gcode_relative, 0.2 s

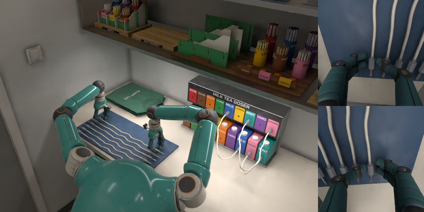R 468 38 25, -1 -6 -100, 94 -35 1, 19, tips 0 -18 145, 12 18 146, -12 18 147. L 617 452 25, 5 6 -100, -94 33 -3, 20, tips 0 19 145, 12 -18 146, -12 -18 147. Base. Camera -610 -363 1060, 79 28 -55, 33 -94 0

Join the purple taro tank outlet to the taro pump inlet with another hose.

T1 G91 G1 X0.0 Y0.0 Z0.0 A0.0 B0.0 C0.0 S18.7
T1 M100 (thumb) 0.0 1.7 -0.6
T1 M100 (index) 0.0 -1.0 -0.1
T1 M100 (middle) 0.0 -0.9 -0.5
T2 G91 G1 X0.0 Y0.0 Z0.0 A0.0 B0.0 C0.0 S19.1
T2 M100 (thumb) 0.0 -1.0 -0.7
T2 M100 (index) 0.0 1.5 -0.7
